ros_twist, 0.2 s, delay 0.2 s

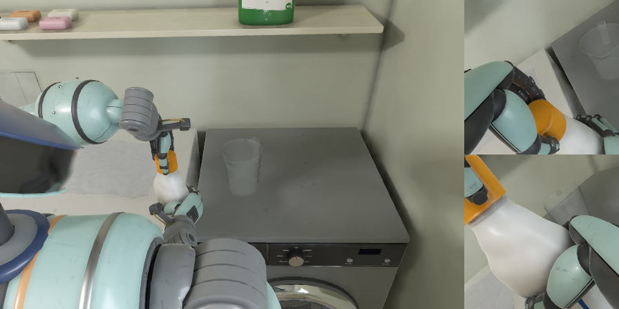R 480 -66 147, 67 64 -38, 69 -72 0, 55, tips 12 13 124, 20 84 125, 3 83 125, -13 82 122. L 472 -72 271, 1 0 -100, -100 -8 -1, 41, tips 16 -17 124, 22 -73 126, 4 -73 125, -12 -64 121. Camera -193 -255 775, 81 4 -59, 3 -100 -3

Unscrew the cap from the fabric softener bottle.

right_twist: {linear: {x: 0.001, y: -0.003, z: -0.003}, angular: {x: 0.01, y: 0.00, z: -0.69}}
right_gripper: {position: 0.040}
right_thumb: {thumb_x: 0.000, thumb_y: 0.000, thumb_z: 0.000}
right_index: {index_x: 0.000, index_y: 0.000, index_z: 0.000}
right_middle: {middle_x: 0.000, middle_y: 0.000, middle_z: 0.000}
right_ring: {ring_x: 0.000, ring_y: 0.000, ring_z: 0.000}
left_twist: {linear: {x: 0.000, y: -0.001, z: -0.007}, angular: {x: 0.01, y: -0.02, z: 1.30}}
left_gripper: {position: 0.026}
left_thumb: {thumb_x: 0.000, thumb_y: 0.000, thumb_z: 0.000}
left_index: {index_x: 0.000, index_y: 0.000, index_z: 0.000}
left_middle: {middle_x: 0.000, middle_y: 0.000, middle_z: 0.000}
left_ring: {ring_x: 0.000, ring_y: 0.000, ring_z: 0.000}
